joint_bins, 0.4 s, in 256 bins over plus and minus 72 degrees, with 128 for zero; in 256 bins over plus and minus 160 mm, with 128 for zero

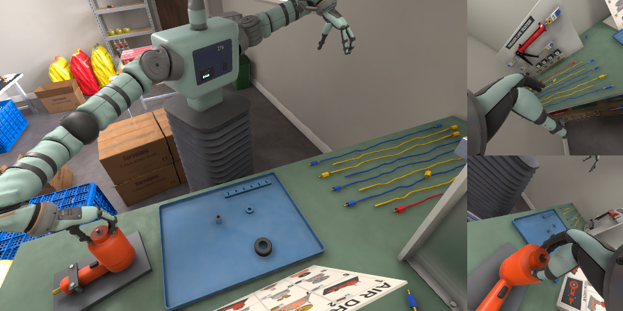R joints 29 75 2 44 154 -141 -51, 379 -612 153, 0 0 -100, 21 98 0, 36, tips 12 14 105, 20 63 105, 5 63 106. L joints 93 85 -54 124 115 -102 94, 455 233 362, 0 0 -100, -100 0 0, 81, tips 13 10 103, 18 -89 104, 3 -90 105. Torso joints 251. Base. Camera 846 -544 609, -61 47 -64, 67 73 -10

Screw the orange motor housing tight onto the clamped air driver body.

100 127 153 153 107 167 144 61 128 139 126 127 125 127 128 125 127 128 128 128 128 128 128 128 255 128 128 128 128 128 128 128 128 128 128 128 128 128
